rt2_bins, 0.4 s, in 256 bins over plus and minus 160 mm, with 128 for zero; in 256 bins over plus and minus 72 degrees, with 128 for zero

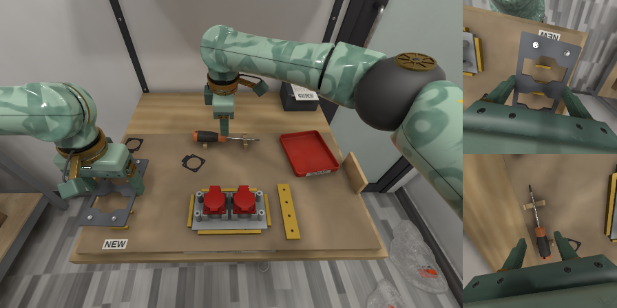R 589 18 113, 13 0 -99, -99 0 -13, 56. L 391 249 100, -1 1 -100, 3 100 1, 91. Base. Head 0 50. Camera 151 0 500, 64 0 -77, 0 -100 0

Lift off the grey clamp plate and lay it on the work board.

0 128 128 128 128 128 128 125 128 132 97 127 127 131 62 128 128 128 128 128
